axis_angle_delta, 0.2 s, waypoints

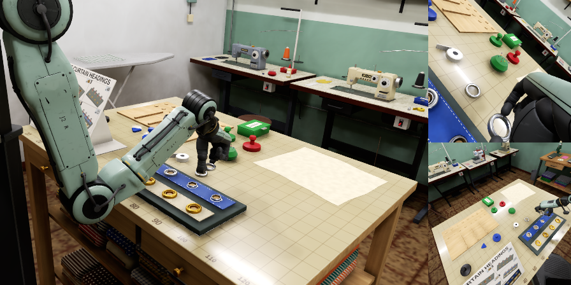R 331 416 82, 1 1 -100, 23 97 1, 22, tips 22 28 129, 23 85 130, 8 54 78, -14 51 69. Base. Camera 540 -622 595, -18 91 -37, 97 22 7

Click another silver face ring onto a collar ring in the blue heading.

position: -3.4 -2.1 -0.6; rotation: -0.66 0.32 -0.68 0.8; gripper: 0.7; thumb: 0.1 0.2 -0.1; index: 0.1 -0.4 -0.1; middle: 0.0 -0.1 0.1; ring: 0.0 0.0 0.0
base: 0.0 0.0 0.0
